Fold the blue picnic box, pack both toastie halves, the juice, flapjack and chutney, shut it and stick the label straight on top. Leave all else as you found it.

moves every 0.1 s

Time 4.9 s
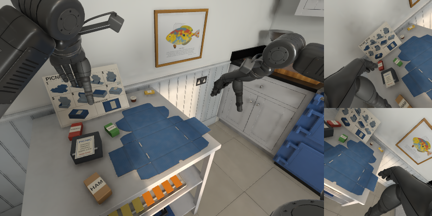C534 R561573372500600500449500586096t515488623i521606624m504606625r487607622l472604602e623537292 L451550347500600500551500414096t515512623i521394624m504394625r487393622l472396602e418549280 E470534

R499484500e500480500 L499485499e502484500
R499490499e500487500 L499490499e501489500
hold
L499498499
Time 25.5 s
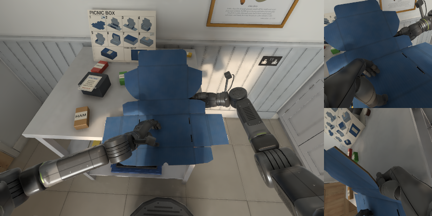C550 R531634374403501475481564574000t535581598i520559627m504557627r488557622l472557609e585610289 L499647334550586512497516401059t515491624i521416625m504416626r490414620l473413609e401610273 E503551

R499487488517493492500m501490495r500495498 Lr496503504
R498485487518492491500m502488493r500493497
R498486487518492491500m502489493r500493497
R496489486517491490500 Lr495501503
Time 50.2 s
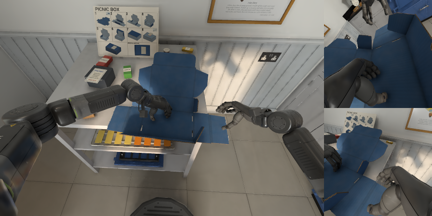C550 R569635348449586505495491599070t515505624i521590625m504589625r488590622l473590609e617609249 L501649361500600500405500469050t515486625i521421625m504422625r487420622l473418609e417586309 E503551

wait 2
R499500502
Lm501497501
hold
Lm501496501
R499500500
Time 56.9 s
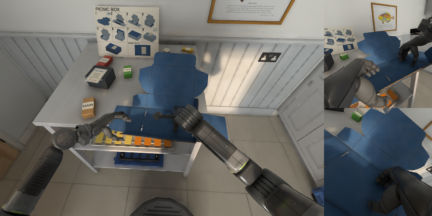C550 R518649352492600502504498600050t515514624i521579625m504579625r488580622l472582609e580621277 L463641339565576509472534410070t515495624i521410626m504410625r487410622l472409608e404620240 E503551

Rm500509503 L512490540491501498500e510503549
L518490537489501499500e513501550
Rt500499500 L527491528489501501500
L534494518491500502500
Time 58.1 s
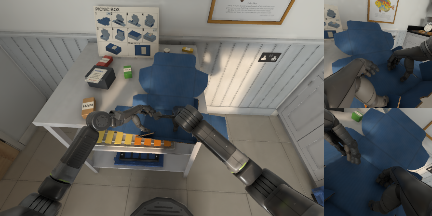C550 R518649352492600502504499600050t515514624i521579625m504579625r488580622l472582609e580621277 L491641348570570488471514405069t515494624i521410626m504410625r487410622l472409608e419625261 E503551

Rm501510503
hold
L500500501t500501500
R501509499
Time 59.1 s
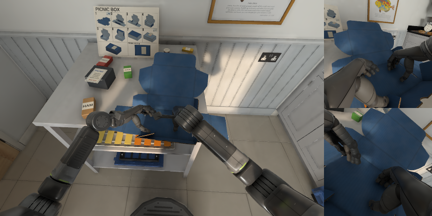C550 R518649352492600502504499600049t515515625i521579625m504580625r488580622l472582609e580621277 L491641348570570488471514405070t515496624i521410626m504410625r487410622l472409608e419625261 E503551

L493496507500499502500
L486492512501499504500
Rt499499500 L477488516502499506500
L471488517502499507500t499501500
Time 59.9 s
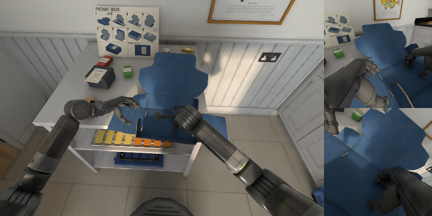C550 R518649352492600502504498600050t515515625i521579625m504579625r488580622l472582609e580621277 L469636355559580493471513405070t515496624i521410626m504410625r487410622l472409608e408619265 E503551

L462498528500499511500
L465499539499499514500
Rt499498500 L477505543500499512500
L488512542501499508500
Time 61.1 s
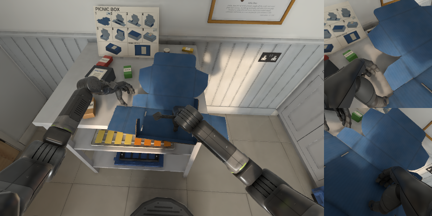C550 R518649352492600502504498600050t515514624i521579625m504579625r488580622l472582609e580621276 L461647388539592496471508405070t515496624i521410626m504410625r487410622l472409608e419608292 E503551

L517496473499500497500
Rm501512503 L504492466498501494500
L501486464497501490500
L508482467496501488500
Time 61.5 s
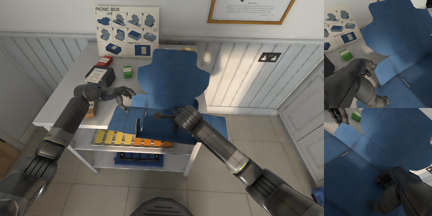C550 R519649352492600502504498600050t515514624i521579625m504579625r488580622l472582609e580621276 L465643375547588494471509405071t515496624i521409625m504410625r487410622l472409608e415613283 E503551

Rm500512503 L520485475496499489500i500502500
L530489483497497492500i500502500
L538494488498495493500i500502500
Rm500512503 L541498490498492495500
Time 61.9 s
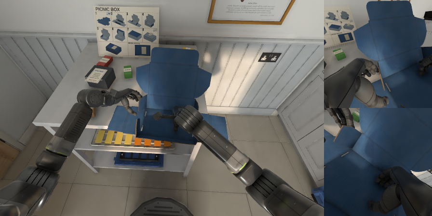C550 R519649352492600502504498600050t515514624i521579625m504579625r488580622l472582609e580621276 L474639369556583493476509403070t515495624i520411625m504410625r487410622l472409608e416617277 E503551

L541506494499486498500e530519488
Rm501513502 L539512499500481501500i501501500e540522486
L535514502500480502500e543520486
Rt500499500 L528512503500482502500i501500500e535513489
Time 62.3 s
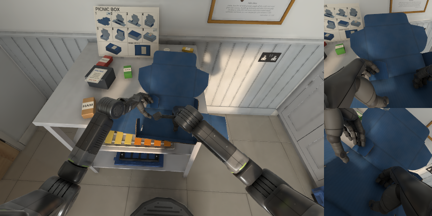C550 R518649352492600502504498600050t515515624i521579625m504580625r488580622l472582609e580621277 L490643368557582507501508400069t515495624i521412625m504410625r487410622l472409608e429625272 E503551

Rt500499500 L517508503500488501500i501499500e520507494
Rm500512503 L507504502500495501500
L498501501500501500500i500499500
L492498501500506500500
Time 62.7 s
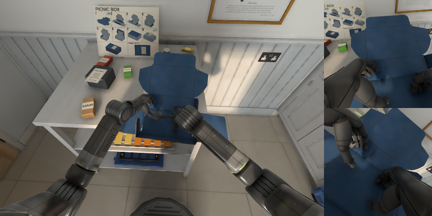C550 R518649352492600502504498600050t515515624i521579625m504580625r488580622l472582609e580621277 L493644369555582511508508401069t515495624i522411625m504411625r487410622l472409608e434627271 E503551

Rt499498500m500511503 L480493501500514499500
L470488501499520498500
L462487503499521498500
L461489505500517498500
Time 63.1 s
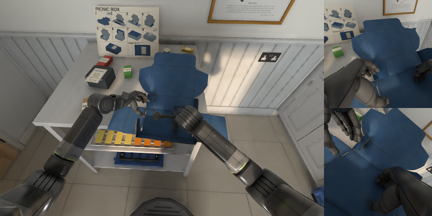C550 R518649352492600502504498600050t515514624i521579625m504580625r488580622l472582609e580621277 L483640368558581498486508401070t515495624i521411625m504411625r487410622l472409608e419620275 E503551

L460493508500513499500
L461496508500509501500
L459496504500506502500
L457494497501503504500
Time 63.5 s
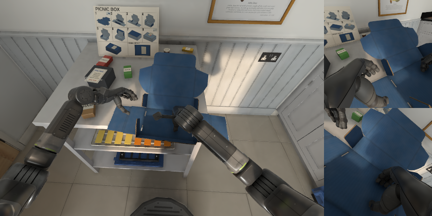C550 R518649352492600502504498600050t515514624i521579625m504579625r488580622l472582609e580621276 L467638369557582491472508404070t515495624i521411625m504411625r487410622l472409608e410614278 E503551

L456490485502501506500
L458487476502500507500
L473491480501500505500
hold
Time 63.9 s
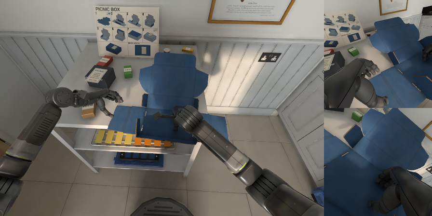C550 R519649352492600502504498600050t515514624i521579625m504580625r488580622l472582609e580621277 L451634362550586493471509405070t515495624i521411625m504411625r487410622l472409608e399609270 E503551

L501500500
hold
Rt500499501 L501500502
hold
hold
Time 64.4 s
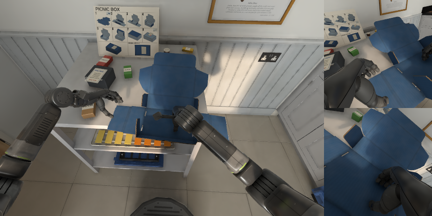C550 R518649352492600502504498600051t515514625i521579625m504580625r488580622l472582609e580621277 L451634362550586492471508405070t515495624i521411625m504411625r487410622l472409608e398609270 E503551

Rt501499500m500511503 L500500502
hold
hold
hold
Rt501500500 L508497506504509500500t500496500i500503500m500503500r500502500l500506501
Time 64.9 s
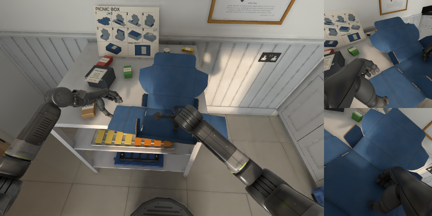C550 R518649352492600502504498600051t515514625i521579625m504580625r488580622l472582609e580621277 L451634362550586492471508405070t515495624i521411625m504411625r487410622l472409608e398609270 E503551

Rm501511503 L514494510507517501500t500491500i500508500m500508500r500508500l500512501
L518492513509522501500t500487500i500512500m500512500r500511500l500514501
L518492513510522501500t500488500i500512500m500512500r500511500l500511500
L518492513510523500500t500498500i500503500m500504500l500502500
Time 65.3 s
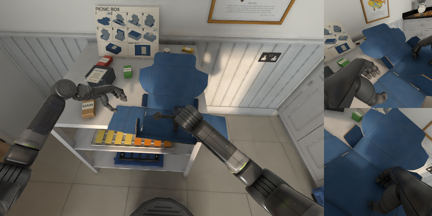C550 R518649352492600502504498600051t515514625i521579625m504580625r488580622l472582609e580621277 L456631366547588489448518417046t515483624i521423625m504422625r487421622l472424609e402608278 E503551

L518492512510523500500t501490499i499505499m500502499r500507500l500502500
L518491512510523500500t500501500i500503500m500502500r500502500
L518491512510522500500t500497500i500504500m500505500r500504500l500502500
L519491513510522501500t500499500
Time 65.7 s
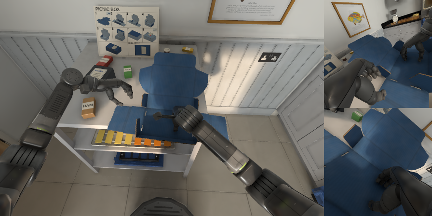C550 R518649352492600502504498600051t515514625i521579625m504580625r488580622l472582609e580621277 L463628370543589488425528440038t515480624i521427625m504426625r487426622l472425609e409605290 E503551

Rt501501500 L518492513510523501500t501485497i500507499m500503499
L518492512509523501500t500499500i500501500m500501500
L518492512509523500500t500495500i500504500m500503500
Rm500511503 L518491512510522500500t499506502i500497501m500500501
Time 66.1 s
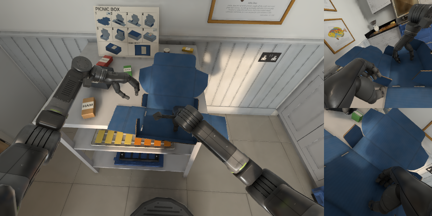C550 R518649352492600502504498600051t515514625i521579625m504580625r488580622l472582609e580621276 L469625374538591486411533470029t515474623i521431625m504429625r487428622l472426609e419598302 E503551

Rt501501499 L518491512510522501500i500498500
L518492511510522501500
L517492511509521501500t500502500
Rt499500500m500511503 L511495507506514500500
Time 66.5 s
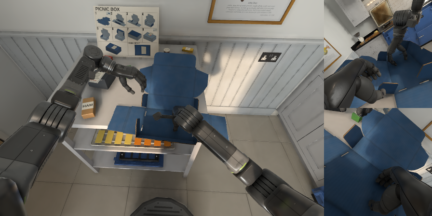C550 R518649352492600502504498600049t516515624i521579625m504579625r488580622l472582609e580621276 L476622379534593488406535502033t515477625i521429625m504429626r487428622l472426609e430586313 E503551

hold
hold
L499499501
Rm500512503
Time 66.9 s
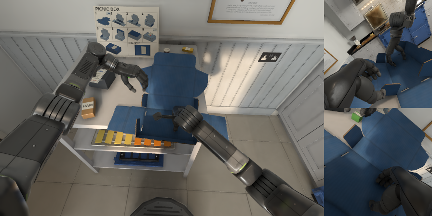C550 R518649352492600502504498600049t515515624i521579625m504579625r488580622l472582609e580621276 L477622379533594488406534508034t515478624i521429625m504429626r487428622l472426609e433584315 E503551

hold
L503506499500500501500
L507517498
L509524497
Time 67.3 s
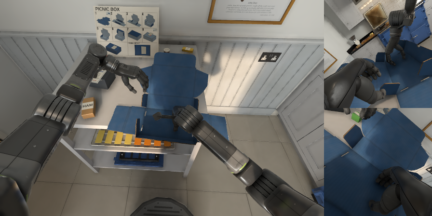C550 R518649352492600502504498600049t515515624i521579625m504579625r488580622l472582609e580621276 L477623379533594488406534508034t515478624i521429625m504429626r487428622l472426609e433585315 E503551

Rm500513502 L509523497
L508521498
L508520498
Rt500499501 L506515499
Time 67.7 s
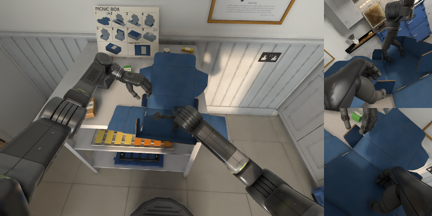C550 R518649352492600502504498600049t515515624i521579625m504580625r488580622l472582609e580621276 L481633378533594488406534508034t515478624i521429625m504429626r487428622l472426609e436587315 E503551

Rm500512503 L504508499
L501502500
hold
Rt500498500
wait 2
Rt500497500
hold
Rm500512503
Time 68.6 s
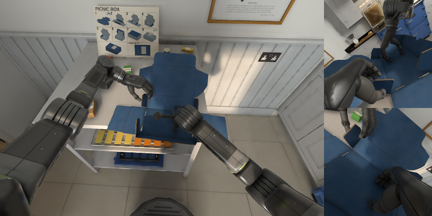C550 R518649352492600502504499600049t515515624i521579625m504579625r488580622l472582609e580621276 L482635378533594488406534508034t515478624i521429625m504429626r487428622l472426609e437588314 E503551

hold
Rm500513504
hold
Lt500497500i500502500m500503500r500504500l500503500
Lt500495500i500504500m500506500r500506500l500505500
Rt500501500 Lt500495500i500504500r500506500l500505500
Lt500495500i500504500m500506500r500506500l500505500
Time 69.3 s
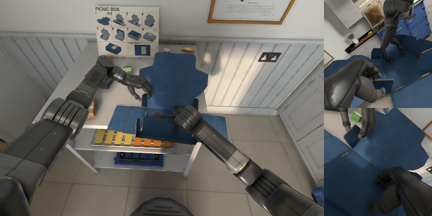C550 R518649352492600502504498600051t515513624i521579625m504579625r488580622l472582609e580621276 L482635378533594488406534508027t515474624i521432625m504433626r487433622l472429609e437588314 E503551

Lt500495500i500504500m500506500r500506500l500505500
Rt500502500 Lt500496500i500504500m500506500r500506500l500506500
Lt500496500i500504500m500506500r500506499l501506500
Lt500495500i500504500m500506500r500506499l501506500
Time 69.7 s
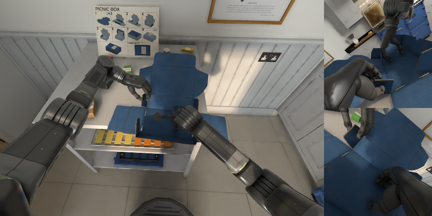C550 R518649352492600502504498600050t515514624i521579625m504579625r488580622l472582609e580621276 L482635378533594488406534508014t515468624i521437625m504441626r487441622l472437609e437588314 E503551

L501500500t500495500i500504500m500506500r500506500l500506500
Rt501501500 Lt500495500i500504500m500506499r500505500l500506500
L500500500t500495500i500505500r500504500l500506500
Rm501513503 Lt500500499i500505500r501500500
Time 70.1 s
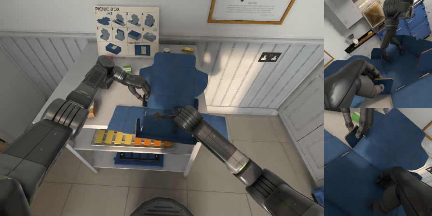C550 R518649352492600502504498600050t515514624i521579625m504579625r488580622l472582609e580621276 L482635377533594489406534508005t515464625i521442625m504447625r487446622l472445610e437588314 E503551

Lt500500499i500505500m500501500
Rt500501500 Li500505500
Lt501494498i500501499m500501499r500502499l500503500
Lt501486496i499504498m500503498
